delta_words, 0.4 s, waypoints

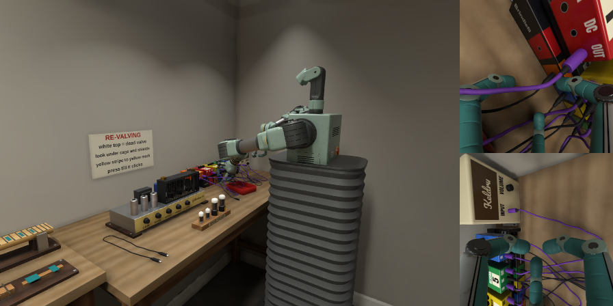R 193 321 1719, -20 82 53, 29 57 -77, 20, tips 0 -18 133, 16 9 132, -15 9 133. L -45 444 1529, -47 82 32, -68 -57 46, 67, tips 0 39 142, 36 -21 144, -40 -18 143. Base. Camera 482, 0 17 98, 100 -1 0

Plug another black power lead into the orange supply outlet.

R right 0 tipaway 0t500500500i499500500m500500499 L right 13 up 12 near 6 tipnear 1 open 7t500500500i499500499m497487502 B500500500
